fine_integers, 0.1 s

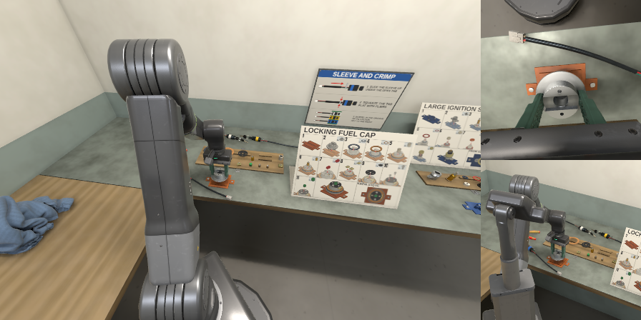R 421 -303 55, -1 0 -100, 70 71 0, 52. Camera -100 -50 643, 61 -43 -67, -58 -82 0
42112,-30261,5524,-11876,-29029,28,5158

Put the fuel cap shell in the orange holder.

42097,-30161,5031,-11872,-29033,2,4155
